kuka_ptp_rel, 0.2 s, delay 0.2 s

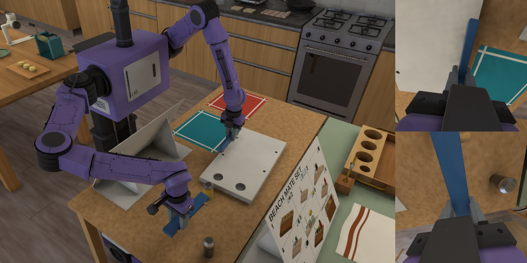R joints 85 59 81 95 -67 -92 -22, 525 -312 892, 0 0 -100, 100 -8 0, 39. L joints 137 -11 5 113 18 -27 -81, 446 183 880, 0 0 -100, -100 -4 0, 18. Torso joints 784. Base. Camera 907 -772 1724, -44 66 -61, 83 56 0

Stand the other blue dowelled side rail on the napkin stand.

R: PTP_REL {A1 0.02, A2 0.00, A3 0.00, A4 0.04, A5 0.00, A6 -0.02, A7 0.05}
R: GRIP(29.0)
L: PTP_REL {A1 -0.03, A2 0.14, A3 -0.08, A4 0.07, A5 -0.08, A6 0.11, A7 -0.14}
L: GRIP(0.0)
